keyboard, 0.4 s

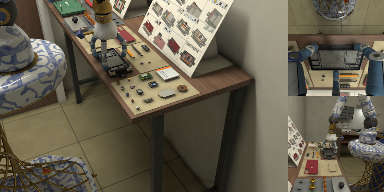R -143 603 1048, 1 100 0, 6 0 100, 104, tips 0 -59 147, 52 30 146, -53 30 146. Base. Camera 1436, -1 60 80, 100 2 0

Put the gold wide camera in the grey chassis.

> d4 r9 s11 q1 x24 thumb 0 11 0 index -12 -7 0 middle 12 -7 0
